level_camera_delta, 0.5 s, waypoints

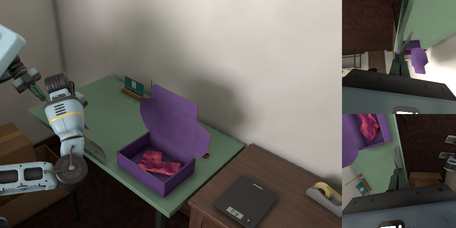R -310 762 1028, 22 95 23, -62 31 -72, 2. L -515 765 1212, 69 64 -33, 63 -31 71, 2. Base. Camera 1000, 3 56 83, 100 -5 0

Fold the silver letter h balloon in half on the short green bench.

R510514510498501502503 L509514511498501501501
